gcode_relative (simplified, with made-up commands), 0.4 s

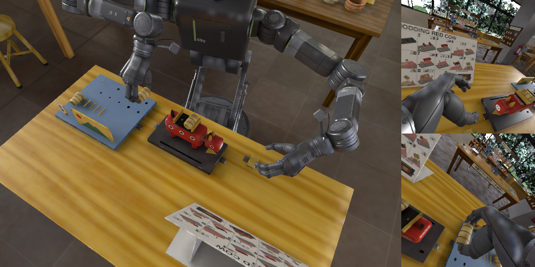R 474 -134 191, 0 0 -100, 97 -24 0, 45, tips 15 14 125, 24 75 125, 6 74 125, -10 43 56, -22 41 51. L 567 304 154, -18 -77 -61, -98 22 1, 58, tips 15 -10 124, 24 -83 125, 6 -83 125, -10 -40 66, -22 -39 60. Base. Camera 1017 228 900, -53 -15 -83, -29 96 1

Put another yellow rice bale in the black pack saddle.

T1 G91 G1 X9.3 Y94.6 Z-3.5 A0.0 B0.0 C0.0 S30.8
T2 G91 G1 X0.0 Y0.3 Z-0.1
